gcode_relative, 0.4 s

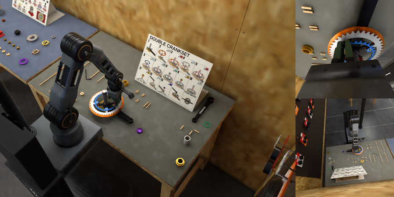R 389 -26 76, 1 0 -100, -97 -24 -1, 8. Base. Camera -302 -723 1273, 51 36 -78, 58 -82 0

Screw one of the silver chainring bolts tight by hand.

G91 G1 X-5.7 Y0.0 Z-0.4 A0.1 B-0.3 C-22.1 S0.0
